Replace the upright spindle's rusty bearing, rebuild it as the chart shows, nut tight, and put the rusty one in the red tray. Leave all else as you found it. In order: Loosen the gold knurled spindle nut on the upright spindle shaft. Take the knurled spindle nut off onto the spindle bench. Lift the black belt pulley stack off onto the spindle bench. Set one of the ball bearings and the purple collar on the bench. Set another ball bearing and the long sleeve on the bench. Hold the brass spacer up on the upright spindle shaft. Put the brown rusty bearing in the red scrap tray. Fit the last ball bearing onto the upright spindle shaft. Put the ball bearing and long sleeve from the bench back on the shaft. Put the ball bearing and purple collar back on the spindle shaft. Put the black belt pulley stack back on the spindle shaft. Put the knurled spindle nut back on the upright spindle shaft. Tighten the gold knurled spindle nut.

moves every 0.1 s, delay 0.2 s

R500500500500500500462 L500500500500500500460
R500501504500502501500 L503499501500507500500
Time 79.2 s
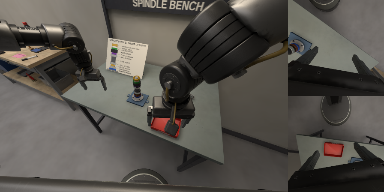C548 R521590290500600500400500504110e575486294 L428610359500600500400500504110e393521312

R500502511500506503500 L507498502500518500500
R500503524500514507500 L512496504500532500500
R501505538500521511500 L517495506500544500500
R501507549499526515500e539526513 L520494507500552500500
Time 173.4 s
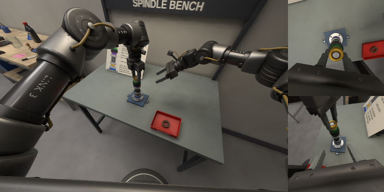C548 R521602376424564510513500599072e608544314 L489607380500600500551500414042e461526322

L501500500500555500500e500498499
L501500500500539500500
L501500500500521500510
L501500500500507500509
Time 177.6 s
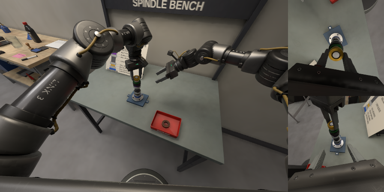C548 R521602376424564510513500599072e607544314 L489606380500600500409500458043e464533323

L500500499500558500500
L500500499500558500500e495491499
L500500499500559500500e497496500
L500500499500559500500e499498500
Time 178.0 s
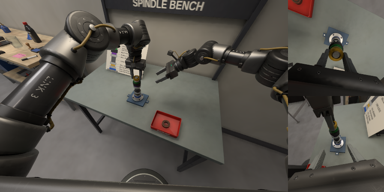C548 R521602376424564510513500599072e608544314 L489607380500600500407500538043e462528322

L500500500500559500500e501500500
L500500500500558500500e501501500
L500500500500558500500e501500500
L500500500500559500500e501499500
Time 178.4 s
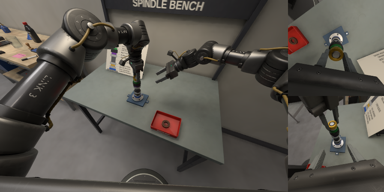C548 R521602376424564510513500599072e607544314 L489607380500600500477500597043e461527322

L500500500500559500500e501500500
L500500500500559500500e502501500
L500500500500559500500e502501500
L500500501500559500500e501500500
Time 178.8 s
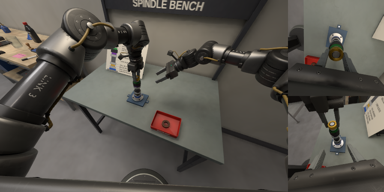C548 R521602376424564510513500599072e607544314 L490607380500600500548500588043e460527322

L500500501500559500500e502500500
L500500501500559500500e502500500
L500500501500559500500e501501500
L500500501501559500500e501500500
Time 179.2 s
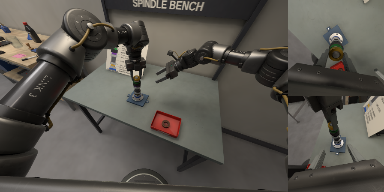C548 R521602376424564510513500599072e608544314 L489607380500600500598500522043e461527322

L500500501501559500500e500500500
L500500501501559500500e500499500
L501500501500560500500e501499499
L501500501500559500500e501499499
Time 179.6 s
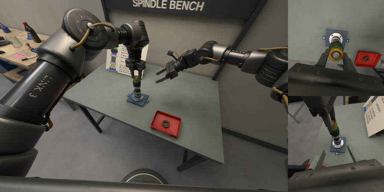C548 R521602376424564510513500599072e607544314 L489607380500600500574500433043e461527322

L501500501501559500500e499499500
L501500501500559500500e499500500
L501500500500555500500e499499500
L501500500500539500500
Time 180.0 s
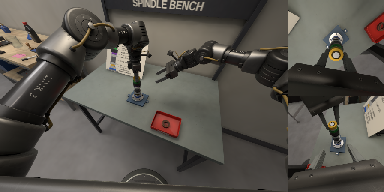C548 R521602376424564510513500599072e608544314 L489607380500600500509500400043e461526322

L501500500500521500510
L501500500500508499508
L501500500500497500500
L500500500500475500500
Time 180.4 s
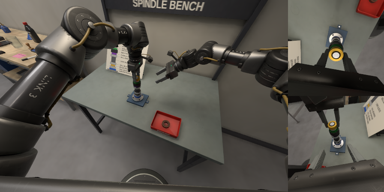C548 R521602376424564510513500599072e608545314 L489607380500600500462500407043e461526322

L500500500500453500500
L499500500500441500500
L500500500500439500500
L500500500500439500500e501506501
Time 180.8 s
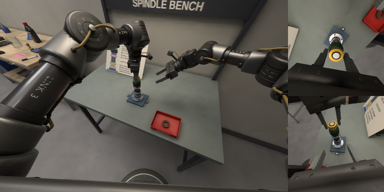C548 R521602376424564510513500599072e607545314 L489607380500600500505500400051e461528322

L500500499500440500500e499499500
L499499499500439501500e498499500
L500499500500439500500e500499500
L500500500500439500500e500499500
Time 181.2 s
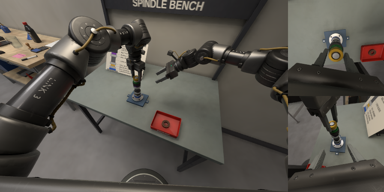C548 R521602376424564510513500599072e607544313 L489607380500600500580500440051e462531323

L500500500500439500500e500500500
L500500500500439500500e500500500
L500500500500439500500e499500500
L499500499500439500500e500499500
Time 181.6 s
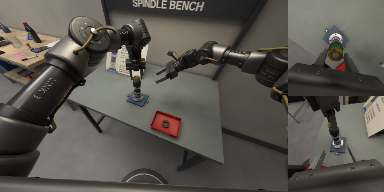C548 R521602376424564510513500599072e607545313 L489607380500600500594500533051e462531323

L500499499500438500500e500499500
L500499500500439500500e500500500
L500500500500439500500e502501500
L500501499500439500500e502501500
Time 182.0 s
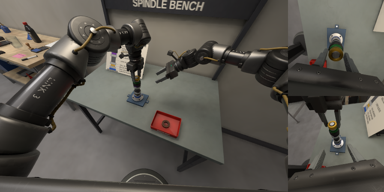C548 R521602376424564510513500599072e607544314 L489607380500600500535500594051e462531323

L500500499500439500500e501500500
L499500500500439500500e500500500
L499499500500443500482e500501500
L500500500500463500500
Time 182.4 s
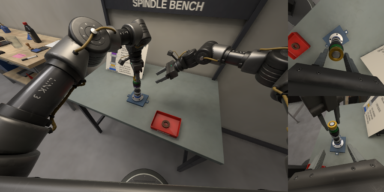C548 R521602376424564510513500599072e607545314 L489607380500600500460500591051e462531323

L501500500500485500500
L500500500500497500500
hold
hold
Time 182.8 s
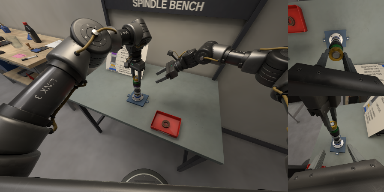C548 R521602376424564510513500599072e607544314 L489607380500600500424500565043e463532323

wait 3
L500500500500524500500
L500500500500549500500e494485498
L500500500500561500500
L500500500500561500500e497494499
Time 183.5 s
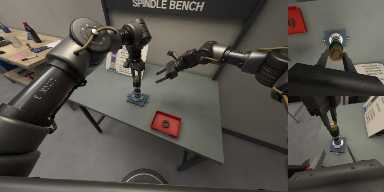C548 R521602376424564510513500599072e607544314 L489607380500600500432500573043e462531323

L500500500500561500500
L500500500500562500500e501501500
L500500500500562500500e502504501
L500500500500561500500e502501500
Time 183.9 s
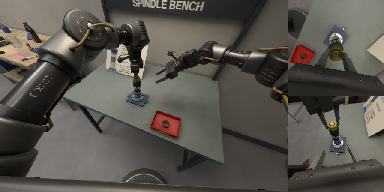C548 R521602376424564510513500599072e607544314 L489607380500600500512500599043e460527322

L500500500500561500500e501497499
L500500500500562500500e501500500
L500500500500561500500e501500500
L500500500500561500500e501500500
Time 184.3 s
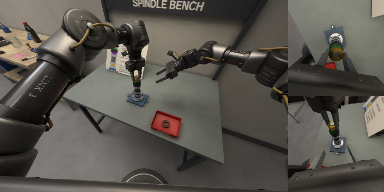C548 R521602376424564510513500599072e607544314 L489607380500600500585500553043e461527322

L500500500500561500500e501500500
L500500500500562500500e501500500
L500500500500561500500e501500500
L500500500500561500500e501501500
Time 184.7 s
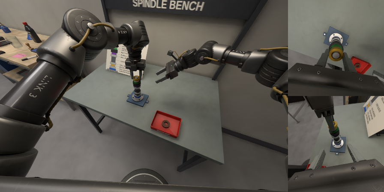C548 R521602376424564510513500599072e607544314 L489607380500600500595500469043e461527322

L500500500500561500500e500501500
L500500500500563500500e500500500
L500500500500563500500e500499500
L500500500500558500500
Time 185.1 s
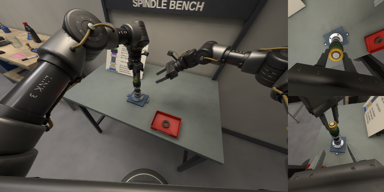C548 R521602376424564510513500599072e607544314 L489607380500600500538500408044e461527322

L500500500501538500500
hold
L499500501500503500500
hold
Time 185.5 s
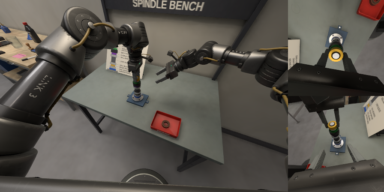C548 R521602376424564510513500599072e607545314 L489607380500600500463500407042e460526322

hold
L499500501500501500524
L499499501500500500500
L499495501
L500488500
L498478500500501500500
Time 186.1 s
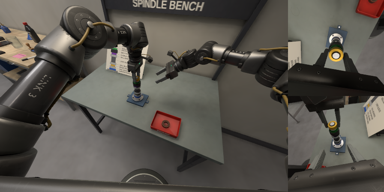C548 R521602376424564510513500599072e607545314 L489607380500600500463500407055e460526322

L494472500
L483474503
L472480506
L465486509500501500500
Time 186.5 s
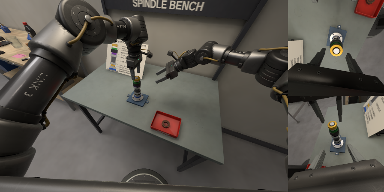C548 R521602376424564510513500599072e607545314 L488599380500600500462500407066e461521320

L464490509
L472494506
L482496503
L492498501
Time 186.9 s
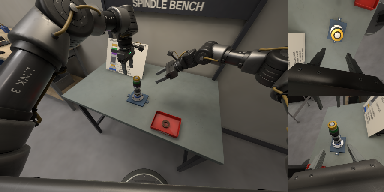C548 R521602376424564510513500599072e608545313 L474592384500600500461500408066e452516320

L498499501
hold
hold
hold
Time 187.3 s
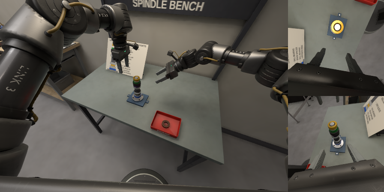C548 R521602376424564510513500599072e607545314 L471592385500600500461500408066e451515320

hold
hold
hold
hold
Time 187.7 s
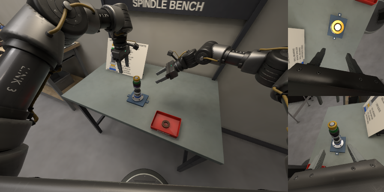C548 R521602376424564510513500599072e607545314 L471592385500600500461500408066e451516320

hold
hold
hold
hold
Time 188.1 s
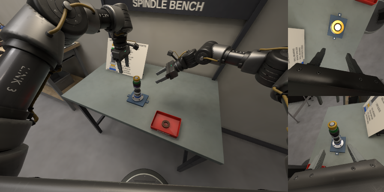C548 R521602376424564510513500599072e607545314 L471592385500600500461500408066e451516320

done
